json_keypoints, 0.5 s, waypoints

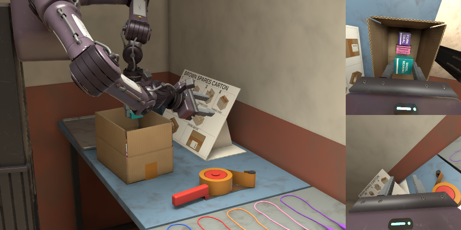R 521 -119 1098, 86 39 -32, 11 -76 -64, 50. L 304 66 1035, 0 1 -100, -93 -38 0, 45. Base. Camera 162 -1506 1511, 17 94 -30, 98 -18 -1
{"right": {"points": [417.4, -166.0, 1136.8, 516.8, -92.1, 1120.1, 524.4, -145.4, 1075.6]}, "left": {"points": [304.2, 65.7, 1154.6, 273.6, 54.2, 1034.6, 334.0, 78.6, 1034.6]}, "base": [0.0, 0.0, 0.000]}

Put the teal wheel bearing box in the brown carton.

{"right": {"points": [417.4, -163.6, 1137.1, 516.8, -89.7, 1120.3, 524.4, -143.0, 1075.8]}, "left": {"points": [303.9, 67.8, 1036.5, 278.3, 57.6, 916.5, 329.7, 78.2, 916.6]}, "base": [-0.1, 0.1, 0.000]}
